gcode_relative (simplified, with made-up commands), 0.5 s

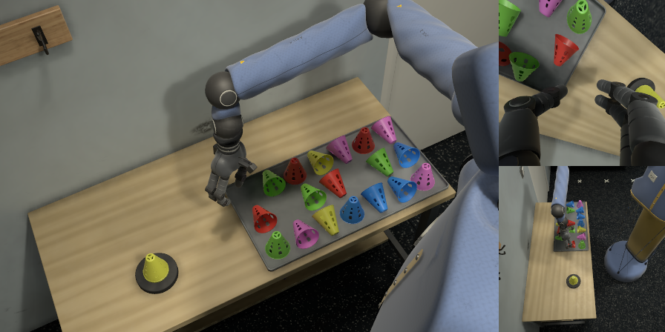R 737 -200 177, 2 11 -99, 5 99 11, 50, tips 0 -37 177, 15 35 178, -15 36 178. Base. Camera 56 487 1570, 39 -45 -80, -82 -57 -8

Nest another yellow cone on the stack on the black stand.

G91 G1 X-29.6 Y-112.6 Z-2.4 A0.0 B13.1 C-6.3 S49.9
